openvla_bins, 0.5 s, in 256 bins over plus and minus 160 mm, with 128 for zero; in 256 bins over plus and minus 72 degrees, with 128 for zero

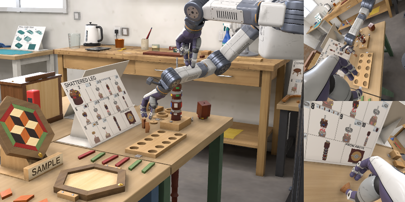R -20 67 1973, -16 98 12, -59 -19 78, 29, tips 15 25 124, 24 69 125, 6 69 126, -10 40 66, -22 39 60. L 141 -134 1503, -1 97 23, 18 23 -96, 31, tips 13 -24 124, 21 -74 125, 4 -67 125, -10 -42 57, -22 -41 51. Base. Camera 587, 0 -97 -23

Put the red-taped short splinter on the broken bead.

127 140 129 128 127 128 58 128 131 128 128 127 128 128 126 128 128 128 127 129 128 128 128 128 128 128 128 128 83 128 128 128 128 128 128 128 128 128 128 128 128 128 128 128 128 128 128
